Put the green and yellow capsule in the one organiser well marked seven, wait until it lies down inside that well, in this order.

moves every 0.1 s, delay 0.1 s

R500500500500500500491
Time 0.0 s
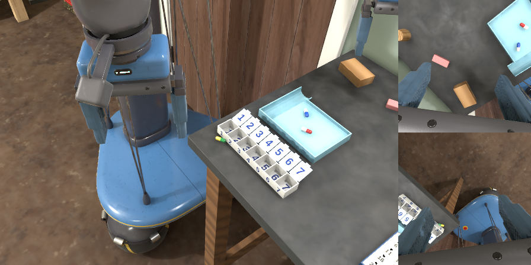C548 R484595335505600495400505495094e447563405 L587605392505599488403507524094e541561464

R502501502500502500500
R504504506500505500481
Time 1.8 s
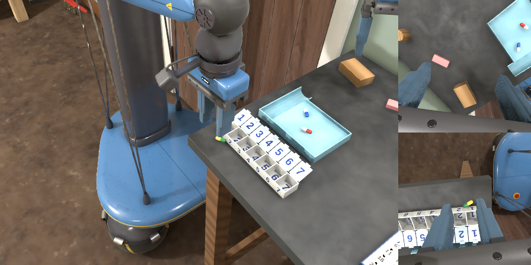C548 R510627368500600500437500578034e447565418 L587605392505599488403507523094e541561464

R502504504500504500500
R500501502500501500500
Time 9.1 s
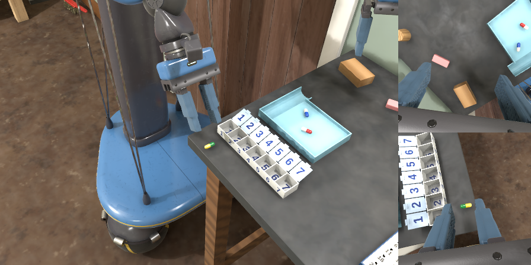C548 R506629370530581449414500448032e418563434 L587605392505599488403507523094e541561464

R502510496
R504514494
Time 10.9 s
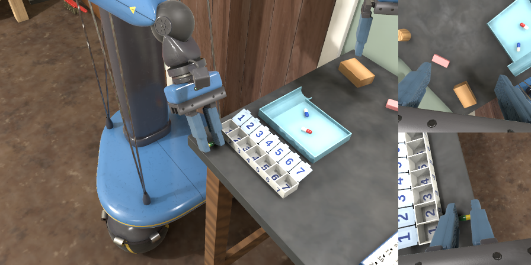C548 R508638365530581450414500449021e425564432 L587605392505599488403507523094e541561464

R508484491500503501500
R516485482500507501500
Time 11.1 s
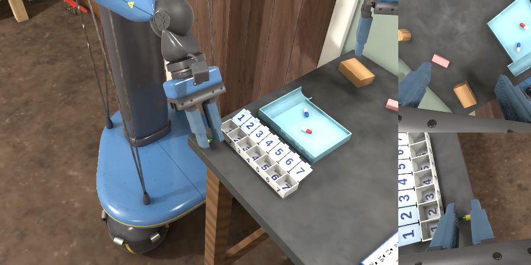C548 R509634365530581449414500450021e426564431 L587605392505599488403508523094e541561464

R522488476501511501500
R525492473501515501500
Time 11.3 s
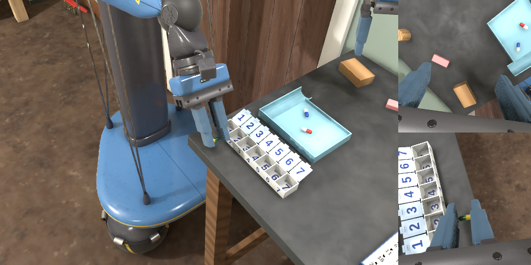C548 R513631360526581448411500455021e432565428 L587605392505599488403508523094e541561464

R526494472500517501500
R528496474499517500500
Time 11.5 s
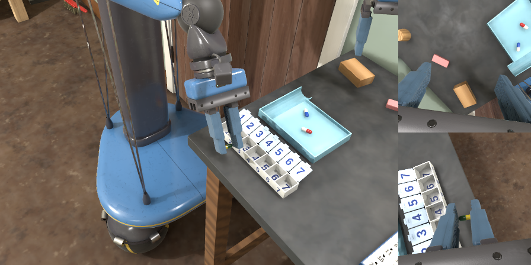C548 R519630354519582445406499467021e442565423 L587605392505599488403508523094e541561464

R529498477498517500500
R528499480498517500500
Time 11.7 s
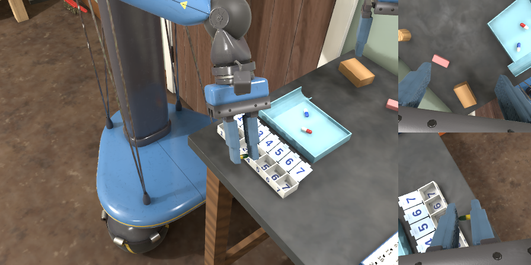C548 R523629349513581443403499476021e447565420 L587605391505599488403507523094e541561464

R527500484497517500500
R524501489496516500500
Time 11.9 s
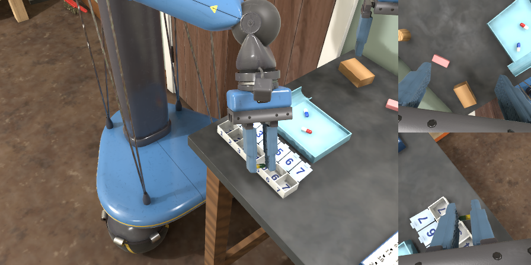C548 R530629345505580441401499489021e457563415 L587605392505599488403508523094e541561464

R519502494496515499500
R513503498497512499500
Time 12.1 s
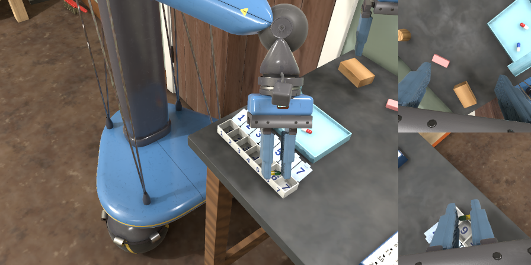C548 R536630341496578438400499505021e472557409 L587605392505599488403508523094e541561464

R508503501498507499500
R503501502499503499500
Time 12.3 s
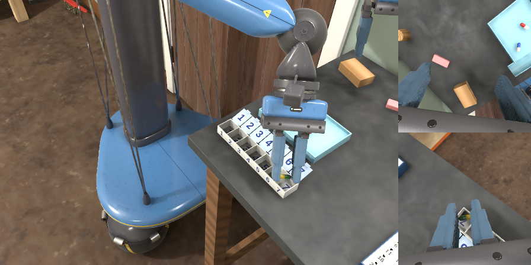C548 R538631341492577436401499512021e475556408 L587605392505599489403507523094e541561464

R500500500500501500500
hold
